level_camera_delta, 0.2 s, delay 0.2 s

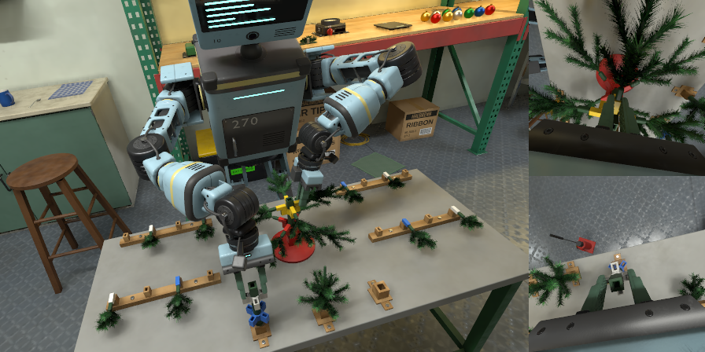R -80 596 426, 6 97 -25, -97 0 -24, 38. L 59 584 720, -20 98 -5, 24 0 -97, 11. Base. Camera 769, -5 56 83, 100 9 0

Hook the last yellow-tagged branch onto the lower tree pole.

R500500500 L500502500500500500489
